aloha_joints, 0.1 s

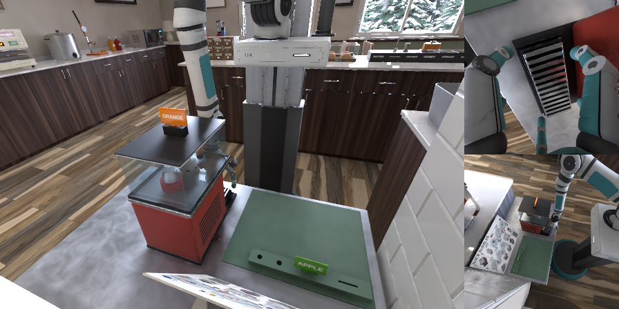R joints 22 69 118 -12 -17 60, 410 -122 47, 16 0 -99, 35 -94 6, 146, tips 0 -81 146, 77 -25 146, 48 65 146, -48 66 147, -77 -25 147. Torso joints 847. Base. Camera 976 197 576, -79 -32 -53, -35 93 -4
[0.378, 1.212, 2.059, -0.213, -0.291, 1.041, 0.93, 0.000, -0.081, 0.146, 0.077, -0.025, 0.146, 0.048, 0.065, 0.146, -0.048, 0.066, 0.147, -0.077, -0.025, 0.147, 0.847, 0.000, 0.000, 0.000]

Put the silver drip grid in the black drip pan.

[0.389, 1.197, 2.086, -0.235, -0.326, 1.051, 0.93, 0.000, -0.082, 0.146, 0.078, -0.025, 0.146, 0.048, 0.066, 0.147, -0.048, 0.066, 0.146, -0.077, -0.025, 0.147, 0.847, 0.000, 0.000, 0.000]
